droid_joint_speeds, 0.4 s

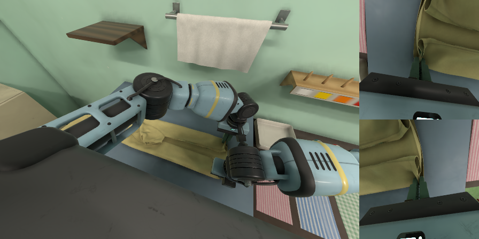R joints 106 29 -107 129 -116 80 103, 345 -87 26, 12 0 -99, 2 -100 0, 4. L joints 108 -8 -105 58 99 -77 -115, 503 -80 24, -12 -1 -99, -2 100 0, 3. Torso joints 423. Base. Head 20 52. Camera 176 26 525, 58 21 -78, 35 -94 0

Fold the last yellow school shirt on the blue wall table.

[0.10, 0.01, -0.06, 0.03, 0.08, 0.09, -0.01, 0.94, -0.03, -0.02, 0.08, -0.03, 0.01, 0.08, -0.03, 1.00, -0.001, 0.000, 0.000, 0.000, 0.00, 0.00]
